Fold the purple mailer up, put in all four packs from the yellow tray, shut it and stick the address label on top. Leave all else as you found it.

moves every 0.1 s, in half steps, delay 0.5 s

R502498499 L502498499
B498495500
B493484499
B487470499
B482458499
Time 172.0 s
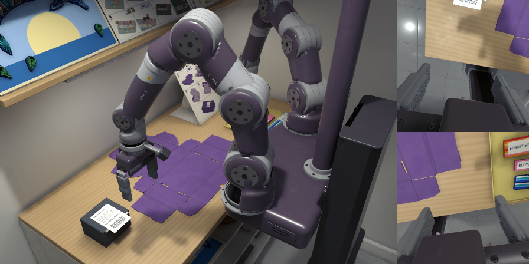C534 R546698571500600500557500582094e559581538 L456673433501600500557500582094e498562420

R513502506 B479452499
B479452498
L498500497 B482459498
B488472499
B495487500
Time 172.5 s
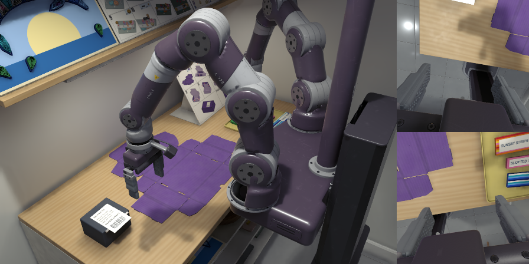C534 R555698576501600500557500582094e570581545 L465674439501600500557499582094e509562426

hold
hold
hold
hold
hold
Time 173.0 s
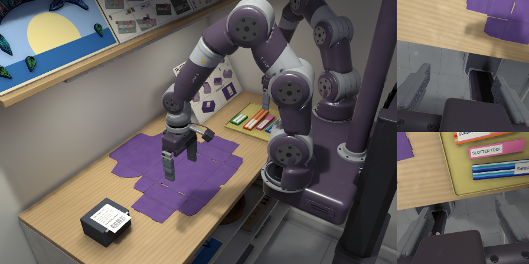C534 R574698588500600499558501582094e586581555 L484673451500600499558500582094e524562437

hold
hold
hold
hold
hold
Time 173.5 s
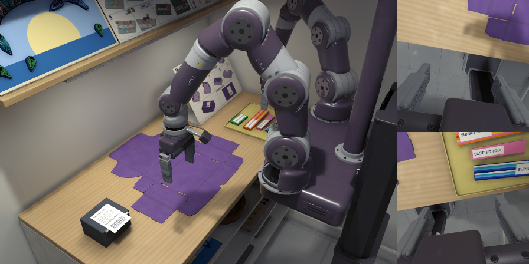C534 R573698587500600499558500582094e586581555 L482673451501600500558500582094e524562437

R474498500501500502460 L486506519501500502460
R443496500503500505460 L466516540503500505460
R414496502505500508460 L448526559505500508460
R397496501507500512460 L438530570509500511460
R381494502510500515460 L429534583511500514460
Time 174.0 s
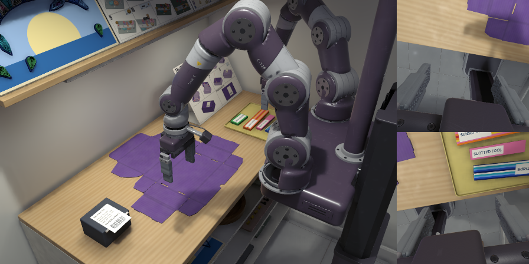C534 R573698587500600499558500582094e586581555 L482673450501600500558500582094e524562437

R369492502512500519479 L423536591513500518479
R365492503513498520500 L419536596516500521500
R363492501513498520500 L419536596516500521500
R368492501512500519500 L422536594515500519500
R373492502511500517500 L426534589513500518500
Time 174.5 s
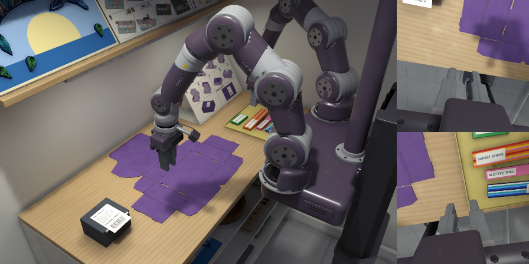C534 R550698588493600505558500582012e576583552 L469680466494600504558500582012e513569445

R387494501509500514500 L434530579509500514500
R403494500506500510500 L445526566506500510500
R425496500 L456520554
R445496499 L468514539
R471496499 L483506522
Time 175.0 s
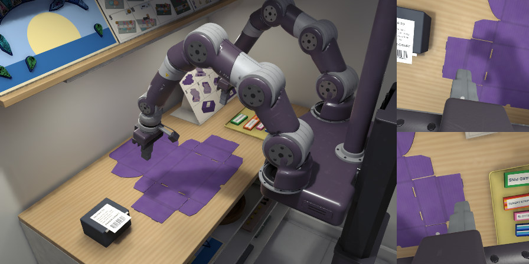C534 R516696589479597515558500582000e561589548 L448690491479597515558500582000e501583458

R492498498
hold
hold
hold
hold
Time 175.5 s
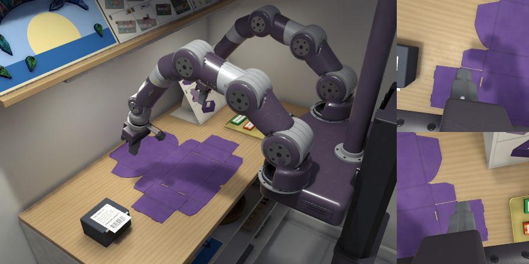C534 R498696590476595518558500582000e553596547 L437696503475595517557500582000e495594465

hold
R503496501
hold
hold
hold
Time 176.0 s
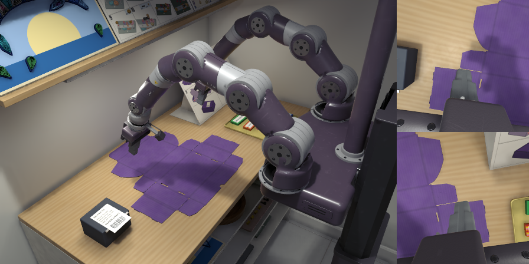C534 R497696590475595518558500582000e553596547 L437696503475595517557500582000e495594465

hold
R501502497 L502502499
R502512499e498516501 L502510499e498516501
R502526499e498530501 L502524499e498530501
R503538498e498542501 L502538499e497542502
R502548499e495550503 L502550499e495550503
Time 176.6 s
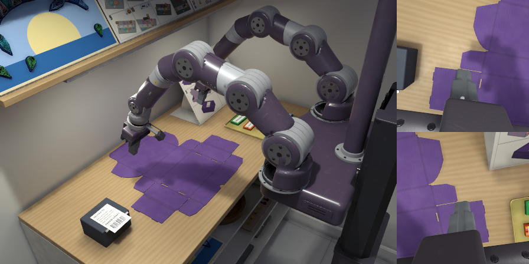C534 R498696590475595518558500582000e553596547 L437696503475595518558500582000e495594465

R502546499e497548502 L502548499e497548502
R502542499e497546502 L502540499e498544501
R502534499e498540501 L502532499e500540500
R503536498e498542501 L501534497e498540501
R503536498e498540501 L501536497e498540501
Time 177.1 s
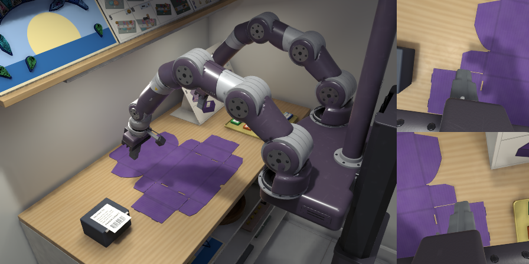C534 R497704590475595518558500582000e553603547 L437704503475595517558500582000e495602465

R502534499e498538501 L502534499e498538501
R502532499e498538501 L502530499e500536500
R502534499e498540501 L502534499e498540501
R503534498e498540501 L502536499e498542501
R501536497e498542501 L502536499e498542501
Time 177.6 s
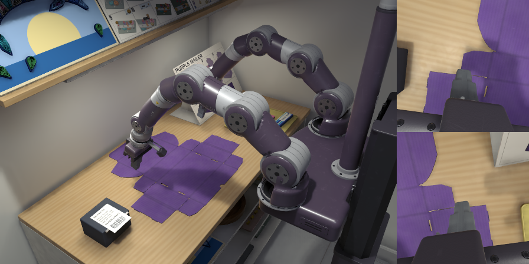C534 R498715590475595518558500582000e553614547 L437715503475595517558500582000e495613465

R501536497e498542501 L502536499e498542501
R502532499e500538500 L502530499e500538500
R502518499e502528499 L502518499e502528499
hold
hold
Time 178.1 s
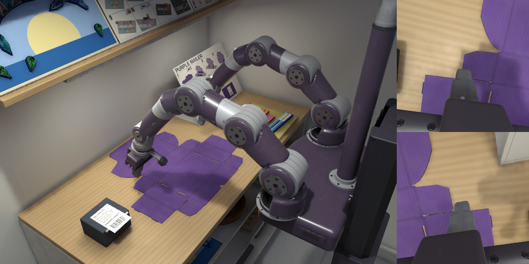C534 R498724590475595518558500582000e553623547 L437724503475595517558500582000e495622465

hold
hold
hold
R496514498 L495516496
R489530498 L489532493
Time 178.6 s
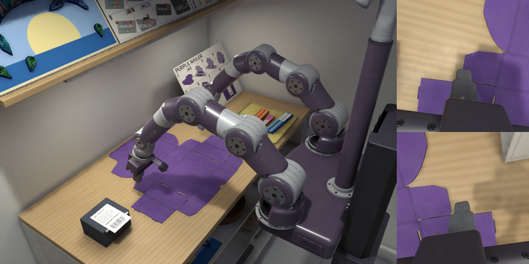C534 R498729590475595518558500582000e553629547 L437729503474595518558500582000e495627465

R486542497500498500500 L483542492
R485540498 L482542495
R489534498 L488536496503498501500
R493528497 L493528497
R498518497 L499520498
R499512498 L500514500
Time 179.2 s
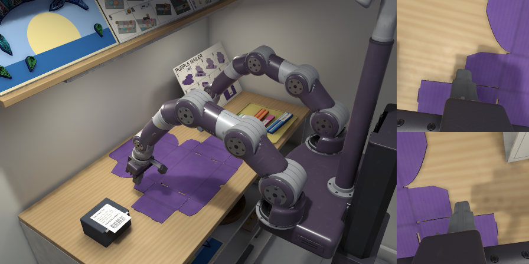C534 R496733590475595518557500582000e551633548 L435733503475595517558500582000e493632465

R500508500 L500508500
R500508500 L500506500
L501504502
hold
hold
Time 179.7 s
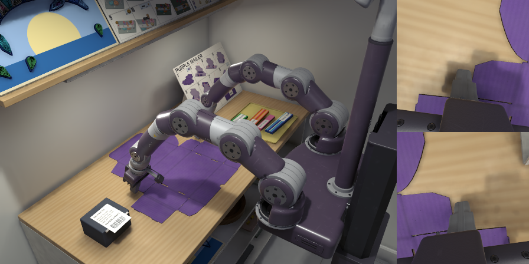C534 R493741589475595518557500582000e548639548 L432742502475595518557499582000e490638466

R498504497 L503502505
R495500492 L507500507
R491500486 L510500512500500500500
R490500485 L511500514
R495500489
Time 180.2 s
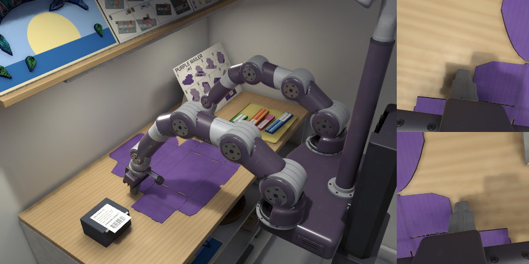C534 R493741589475595518557500582000e548640549 L432743502474595518557500582000e490639466

R497496492 L506498506
R498490494 L505490504
R498482494 L505482504
R497474492 L508474505
R495470489 L510470508
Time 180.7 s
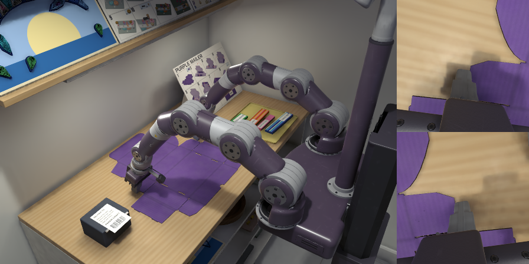C534 R492741588475595518557499582000e547640547 L433743504474595518557500582000e490639467

R494468487 L509468511
R490466485 L511468514
R488468481 L513468518
R489472483497500502500 L512472516503500498500
R501494502489500509500 L501494497511500491500
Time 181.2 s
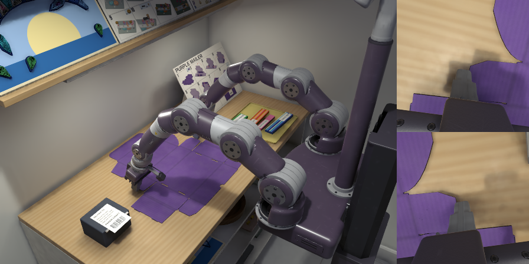C534 R492738587475595519557499582000e548636546 L434739505474595517557501582000e492635467

R516520521481500515500 L487520480519500485500
R518538524475500516500 L484538475523500483500
R512542516475500516500 L489540483524500485500
R507532503479500516500 L498532494522500486500
R501518494485500514500 L504516502520500490500
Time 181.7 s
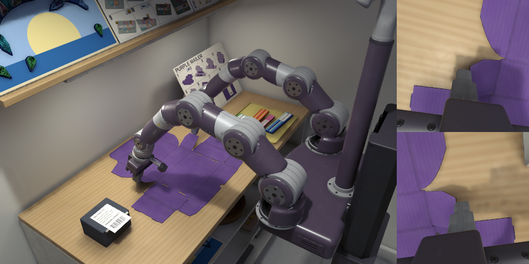C534 R490730584474595517557500582000e549632545 L436731507475595518557499582000e493632466

R496498486488500510500 L508496509515500493500
R491482482491500508500 L514482515510500494500
R488466481494500506500 L516468518507500496500
R486462474495498503500 L519462523507500496500
R480462465494498502500 L525464532
